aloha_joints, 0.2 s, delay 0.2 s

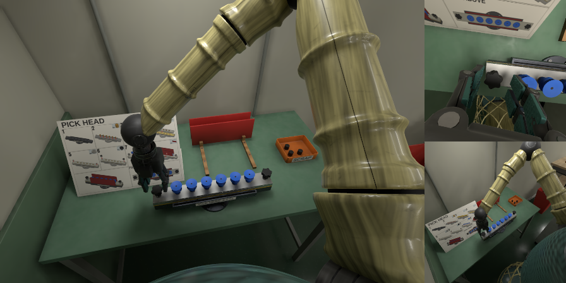R joints 125 19 45 123 108 48 104, 568 -6 996, -1 0 -100, -36 -93 0, 51. Torso joints 724. Base. Head -22 44. Camera 127 -31 1577, 67 -27 -70, -37 -93 0
[2.187, 0.328, 0.788, 2.141, 1.883, 0.840, 1.818, 0.46, 0.724, 0.000, 0.000, 0.000, -0.384, 0.768]

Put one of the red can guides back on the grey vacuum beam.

[2.183, 0.484, 0.787, 2.102, 1.881, 0.938, 1.331, 0.42, 0.724, 0.000, 0.000, 0.000, -0.384, 0.768]
